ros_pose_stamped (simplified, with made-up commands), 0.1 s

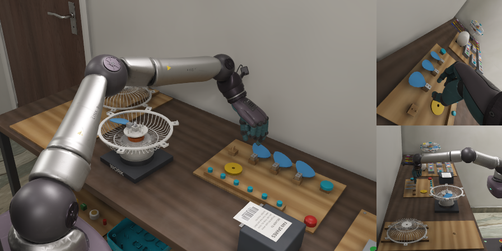R 711 -56 94, 0 0 -100, 12 -99 0, 14, tips 15 26 125, 15 67 126, 6 43 74, -10 40 66, -21 39 60. Base. Camera -205 -542 751, 67 53 -52, 64 -77 3
pose: {position: {x: 0.7113, y: -0.0555, z: 0.0945}, orientation: {x: 0.998, y: 0.058, z: 0.001, w: 0.001}}
gripper: {position: 0.0142}
thumb: {thumb_x: 0.0148, thumb_y: 0.0261, thumb_z: 0.1245}
index: {index_x: 0.0150, index_y: 0.0675, index_z: 0.1256}
middle: {middle_x: 0.0063, middle_y: 0.0431, middle_z: 0.0738}
ring: {ring_x: -0.0097, ring_y: 0.0401, ring_z: 0.0661}
little: {little_x: -0.0214, little_y: 0.0395, little_z: 0.0597}
base: {forward: 0.0000, left: 0.0000, turn_left: 0.000}

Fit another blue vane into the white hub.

pose: {position: {x: 0.7179, y: -0.0655, z: 0.0692}, orientation: {x: 1.000, y: 0.020, z: 0.000, w: 0.001}}
thumb: {thumb_x: 0.0146, thumb_y: 0.0262, thumb_z: 0.1245}
index: {index_x: 0.0148, index_y: 0.0678, index_z: 0.1254}
middle: {middle_x: 0.0062, middle_y: 0.0433, middle_z: 0.0735}
ring: {ring_x: -0.0098, ring_y: 0.0403, ring_z: 0.0659}
little: {little_x: -0.0211, little_y: 0.0396, little_z: 0.0593}
base: {forward: 0.0001, left: 0.0002, turn_left: 0.000}
